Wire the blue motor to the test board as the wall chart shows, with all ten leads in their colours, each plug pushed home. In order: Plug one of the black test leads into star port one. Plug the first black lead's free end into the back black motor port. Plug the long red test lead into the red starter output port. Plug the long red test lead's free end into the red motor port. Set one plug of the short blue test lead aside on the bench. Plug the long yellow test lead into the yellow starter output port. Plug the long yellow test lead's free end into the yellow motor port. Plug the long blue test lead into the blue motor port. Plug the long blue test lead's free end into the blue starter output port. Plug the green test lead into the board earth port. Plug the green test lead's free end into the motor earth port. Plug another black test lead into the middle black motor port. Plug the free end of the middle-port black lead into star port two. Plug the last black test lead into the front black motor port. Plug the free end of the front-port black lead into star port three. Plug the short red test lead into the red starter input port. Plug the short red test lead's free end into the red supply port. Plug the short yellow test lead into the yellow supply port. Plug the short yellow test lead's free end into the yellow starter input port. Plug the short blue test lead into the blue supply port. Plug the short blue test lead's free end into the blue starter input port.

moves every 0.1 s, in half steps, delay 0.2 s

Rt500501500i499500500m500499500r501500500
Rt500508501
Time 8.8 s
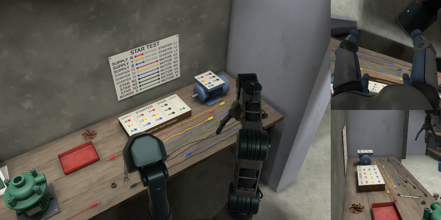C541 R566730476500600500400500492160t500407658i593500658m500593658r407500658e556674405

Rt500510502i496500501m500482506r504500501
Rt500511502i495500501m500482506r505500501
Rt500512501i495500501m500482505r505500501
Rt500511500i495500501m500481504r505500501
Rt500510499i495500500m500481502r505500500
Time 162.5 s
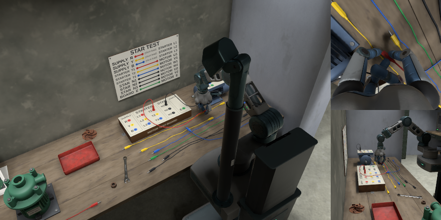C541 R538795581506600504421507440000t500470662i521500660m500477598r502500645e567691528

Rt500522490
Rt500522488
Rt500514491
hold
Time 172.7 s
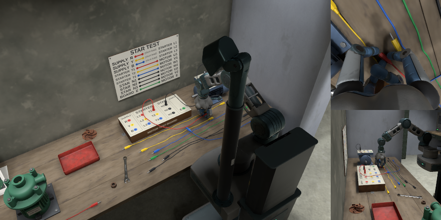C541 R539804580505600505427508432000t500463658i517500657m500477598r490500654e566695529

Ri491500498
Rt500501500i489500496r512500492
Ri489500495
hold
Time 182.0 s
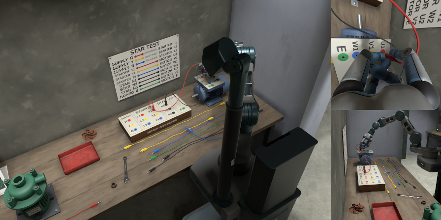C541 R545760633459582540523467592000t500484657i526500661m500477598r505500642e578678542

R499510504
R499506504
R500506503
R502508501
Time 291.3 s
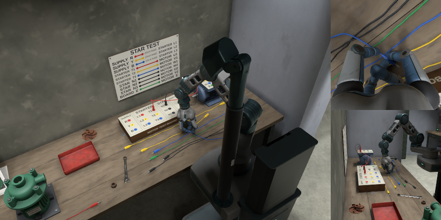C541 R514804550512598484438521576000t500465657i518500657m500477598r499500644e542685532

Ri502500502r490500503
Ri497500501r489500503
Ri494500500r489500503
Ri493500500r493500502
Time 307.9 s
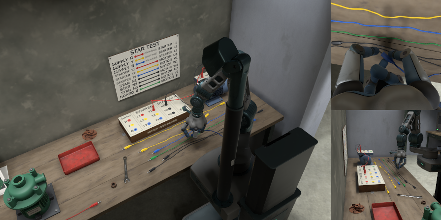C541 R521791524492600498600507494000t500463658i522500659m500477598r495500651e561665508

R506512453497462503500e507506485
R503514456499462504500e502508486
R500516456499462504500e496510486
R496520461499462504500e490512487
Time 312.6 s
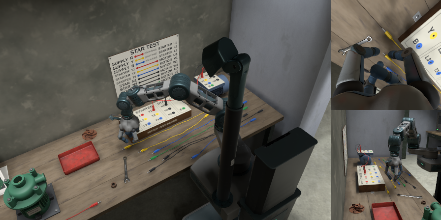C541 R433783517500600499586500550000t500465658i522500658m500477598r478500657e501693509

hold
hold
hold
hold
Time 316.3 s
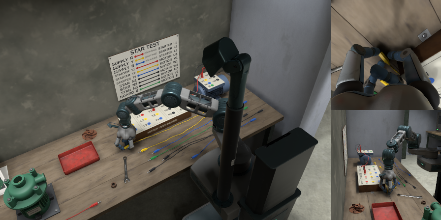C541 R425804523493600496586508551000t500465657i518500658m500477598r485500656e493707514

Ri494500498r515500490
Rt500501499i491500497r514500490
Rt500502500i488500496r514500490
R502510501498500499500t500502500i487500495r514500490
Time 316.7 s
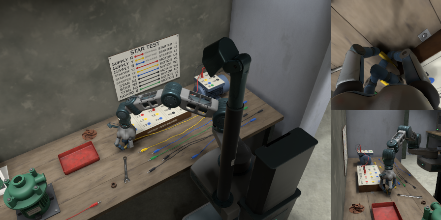C541 R425804523493600497586508551000t500465657i520500659m500477598r494500650e493707514

Rt500502500i486500494r514500489
hold
hold
R502492501
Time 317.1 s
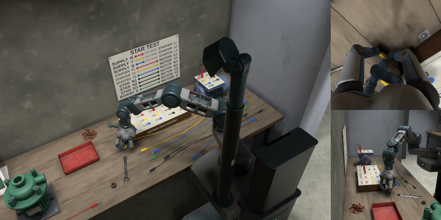C541 R425804523493600497586508551000t500466657i519500659m500477598r496500648e493707514

R502472501
R499458502498500499500t500499500i494500497
R500456500t500497500i490500495
R498472499i487500494
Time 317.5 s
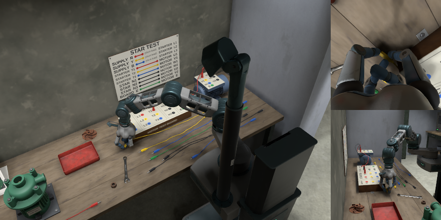C541 R425800523494600496586507551000t500467657i520500660m500477598r498500647e493706514

Rt500497500i484500492r511500491
Rt500499501
Rt500501501i484500493
hold
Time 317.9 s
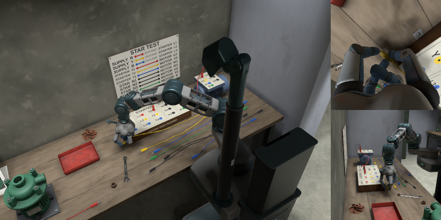C541 R425795523494600496586507551000t500463657i522500660m500477598r499500646e494703514

hold
Rt500510500i492500497r509500496
Rt500511502i487500494r512500491
Rt500508503i484500493
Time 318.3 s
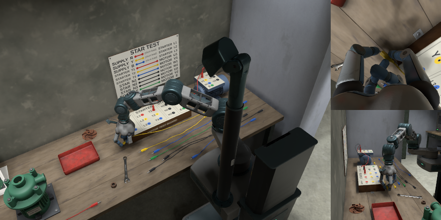C541 R425795523494600496586507551000t500464658i522500660m500477598r500500646e494703514

Rt500502502
Rr509501493
Ri483501492r508501494
Rt500502500i483501492r508501494
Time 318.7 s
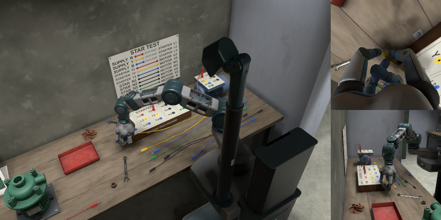C541 R425795523494600496586507551000t500471662i523500660m500477598r502500644e494703514

hold
hold
hold
hold
hold
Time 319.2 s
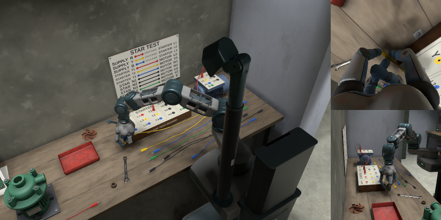C541 R425795523494600496586507551000t500471662i523500660m500477598r502500644e494703514

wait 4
Rt500524491
Rt500526490
Rt500527487
Rt500517491
Rt500504498r506500496
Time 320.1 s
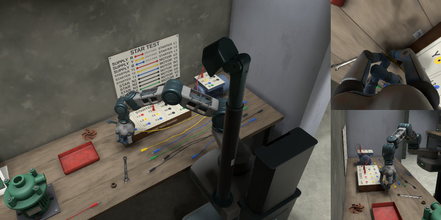C541 R425795523494600496586507551000t500489656i524500660m500477598r503500643e494703514

Rt500499501
hold
hold
Rt500499500
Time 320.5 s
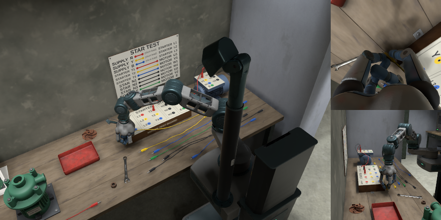C541 R425795523494600496586507551000t500488657i524500661m500477598r503500643e494703514

hold
Rt500498500
hold
Rr507500495
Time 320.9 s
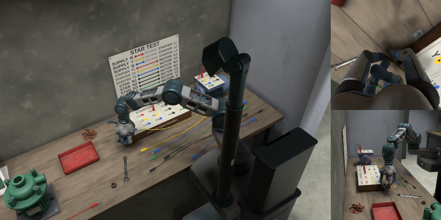C541 R425795523494600496586507551000t500487657i524500660m500477598r503500643e494703514

R504502498499504504500
R507504495497508510500
R511506493493512518500
R513508490492516525500
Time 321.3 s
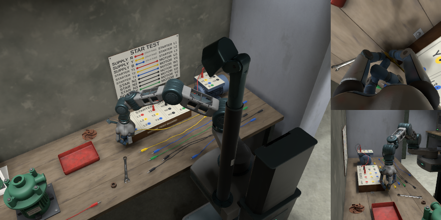C541 R425796523492600496587509549000t500485657i524500660m500477598r503500643e495702514

R516508490490518528500
R516508487487518528500e558492509
R515508489487518528500
R513510487487518525500
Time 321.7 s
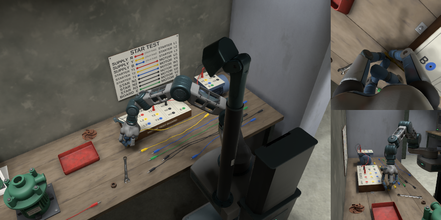C541 R427797521474596492589527538000t500485657i524500660m500477598r503500643e504699515

R506512487489514519500
R502516488491510514500t500501500
R498518490494506508500
R494516492
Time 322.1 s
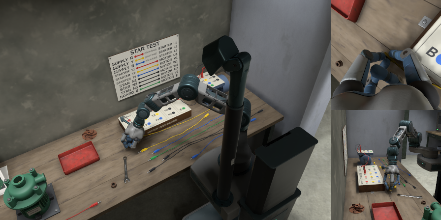C541 R428799518457590488586544526000t500485657i524500660m500477598r503500644e513698516

R491516492
R490514494
R493508496
hold
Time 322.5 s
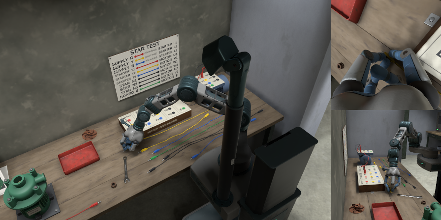C541 R426801516455588488585547524000t500486657i524500660m500477598r503500644e512700515

hold
hold
Rt500489498i502500498r487500507
Ri506500499r486500509
Rt500486500i507500499r485500509
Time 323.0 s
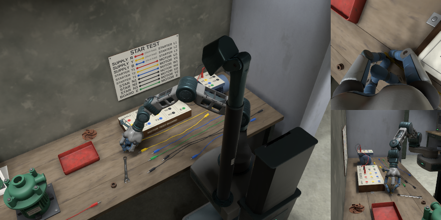C541 R425802515455588487585547523000t500486657i524500660m500477598r503500644e511701515

Rt500487502i506500499r487500506
Ri499500498r490500503
Ri493500497r490500502
Ri488500496r494500500
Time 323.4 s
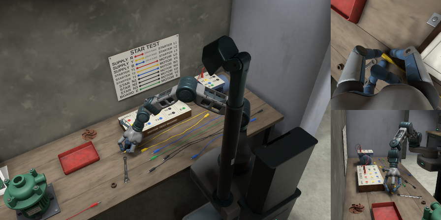C541 R425802515455588487585547523000t500470657i529500659m500477598r487500653e511701515

Ri489500498r497500500
Ri493500500
Ri495500501
Ri500500502
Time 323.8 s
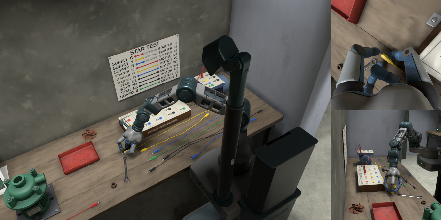C541 R425802515455589487585547523000t500465658i519500655m500477598r478500654e511701515

Ri507500504
R500500500501500498500i514500504
R498492499506492490500i511500502
R497482500512486479500i507500499
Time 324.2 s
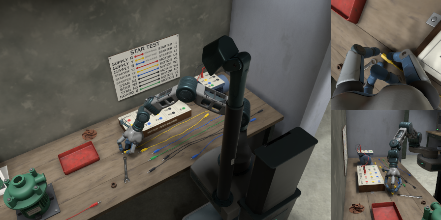C541 R425802515455588487585547523000t500465658i517500657m500477598r478500654e511701515

R496478499516482474500i501500498r500500501
R497478497515482473500i497500499r500500502
R501478498513480472500i495500499r500500502
R505476497513480472500r500500502
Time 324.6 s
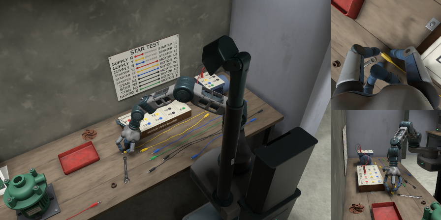C541 R425799515467594491588534534000t500465658i527500658m500477598r478500655e507699514

R514472493513480472500
R522468490513480472500
R520474491508486478500
R515482492504490485500
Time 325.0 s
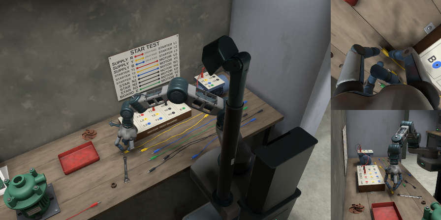C541 R427794515488599496587513549000t500465658i523500658m500477598r478500657e500698510

R508492496502494491500
R504496498501498496500
R502500501
hold
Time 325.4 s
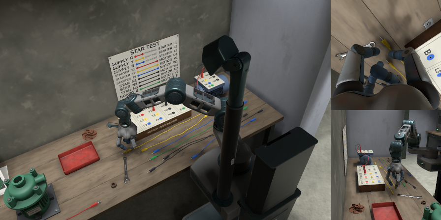C541 R431790513499600500583501556000t500465658i523500658m500477598r478500657e497696507

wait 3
Ri497500500r502500500
hold
Rr502500500
hold
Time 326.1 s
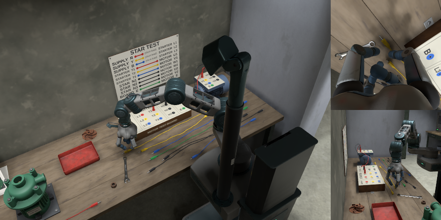C541 R431790513500600500583500556000t500465658i522500657m500477598r478500657e497696507

hold
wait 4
R489514504499504504500
R481530507496510507500
R475544511495512509500
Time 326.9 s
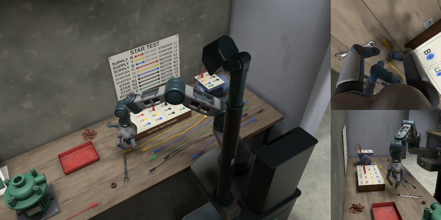C541 R431790513500600500583500556000t500465658i520500657m500477598r480500657e497696507

R475550511495512509500
R485542506496508505500e489530509
R496530502e496522505
R500518500
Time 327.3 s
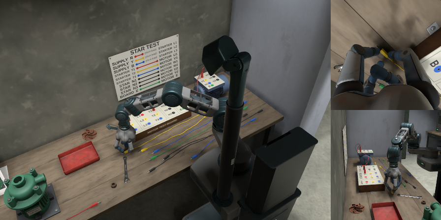C541 R426800515494600497587507548000t500465658i520500657m500477598r480500657e494702510

R500514500
R500512500
R502510501
hold
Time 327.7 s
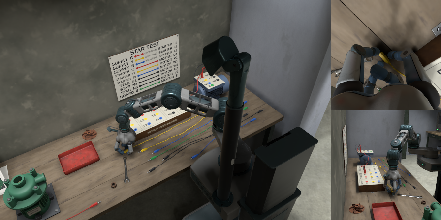C541 R425804515494600497588507548000t500466658i520500657m500477598r480500657e493705510

Rt500499500
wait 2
R503508500
Rt500499501
Rt500495501i496500500r507500500
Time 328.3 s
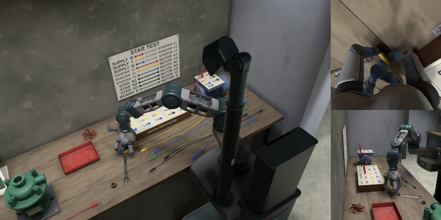C541 R425804515493600496587508548000t500465657i520500657m500477598r480500657e493705511

Rt500497501r514500494
Rt500495501r515500493
Ri496500500r516500491
Rt500501500i495500500r515500491
Ri493500499r515500490
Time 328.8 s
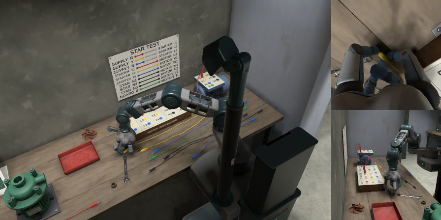C541 R425804516493600497588508548000t500461658i517500658m500477598r489500654e493705510

Ri491500498r515500490
Ri489500496
Ri487500494r514500490
hold
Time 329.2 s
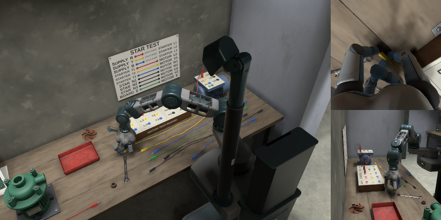C541 R425804515493600497588507548000t500462658i518500659m500477598r493500652e493705510

Ri488500494
hold
Rt500501500i488500494
R502506501t500502499
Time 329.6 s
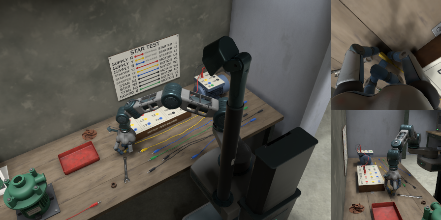C541 R425804515493600497588507548000t500463658i518500659m500477598r493500651e493705510

R502490501i486500493
R502472501t500502498i485500492
R500458500
R498458499498500499500
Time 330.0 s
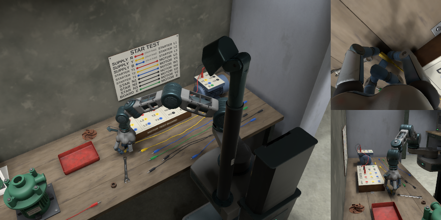C541 R425802516494600497588507548000t500464657i519500659m500477598r494500650e493705510

R498474499
hold
hold
hold
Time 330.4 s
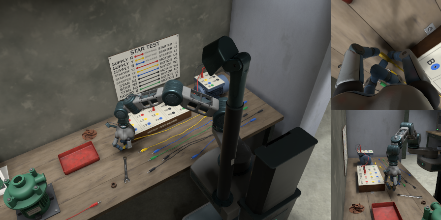C541 R425796515494600496588507548000t500465656i519500659m500477598r495500650e494701510

hold
hold
hold
hold
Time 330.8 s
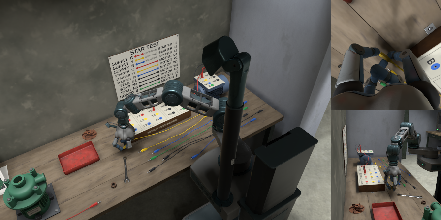C541 R425796515494600496588507548000t500465656i519500659m500477598r495500650e494701510

hold
hold
Rt500504502i495500498r511500495
Rt500510504i492500497r514500490
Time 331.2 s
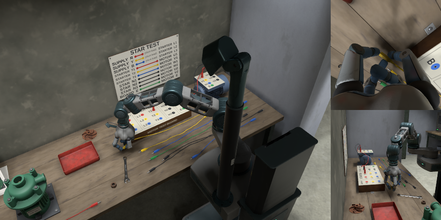C541 R425796515494600496588507548000t500465656i519500659m500477598r495500650e494701510

Ri488500494
Rt500510503i484500493
Rt500510502r510500492
Rt500513500
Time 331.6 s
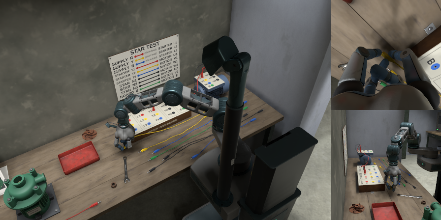C541 R425796515494600496588507548000t500472660i523500660m500477598r500500647e494701510

Rt500521493
hold
Rt500494498
Rt500490498r507500495
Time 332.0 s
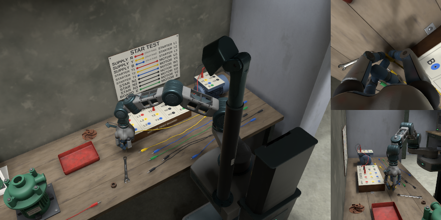C541 R425796515494600496588507548000t500488659i523500660m500477598r502500645e494701510

Rt500490498
Rt500498498
R498498499499500502500t500504500
R490494494497498503500t500505501
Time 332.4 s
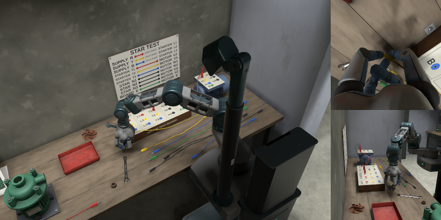C541 R425796515494600496588507548000t500478657i523500661m500477598r502500645e494701510

R478492489496496507500
R463488479493492512500
R452482473490490515500
R448480469489490517500e491514505
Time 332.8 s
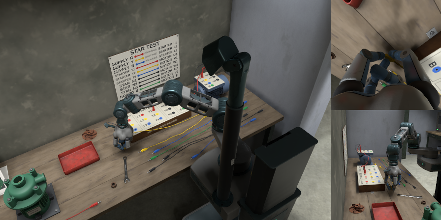C541 R422794513491599494586511549000t500483658i523500661m500477598r502500645e494701510

R448480469489492517500
R449480470489490517500
R449482470492490516500
R460486477494492513500
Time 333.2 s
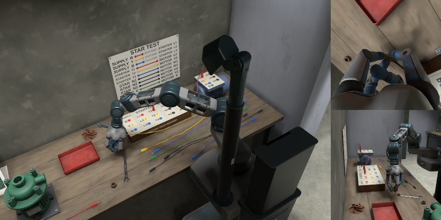C541 R410790507480597485580525554000t500483658i523500661m500477598r502500645e491703511

R473488485494496510500
R488494495
R496498499
hold
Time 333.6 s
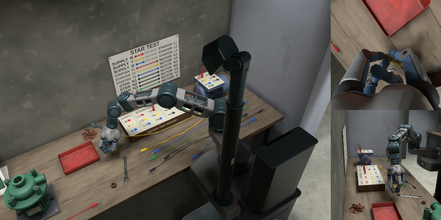C541 R403787502473594480575534556000t500483658i523500661m500477598r502500645e488704511

hold
hold
R492492494503496503500
R485480490507492504500
R490456494513490503500
